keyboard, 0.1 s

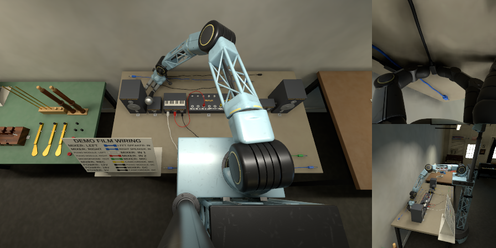R -224 1109 772, -30 94 16, -58 -5 -81, 12, tips 0 -20 157, 30 125 157, 0 16 160, -30 125 157. Base. Head 0 69. Camera 1113, 0 93 36, 100 0 0

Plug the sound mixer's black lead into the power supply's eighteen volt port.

> x4
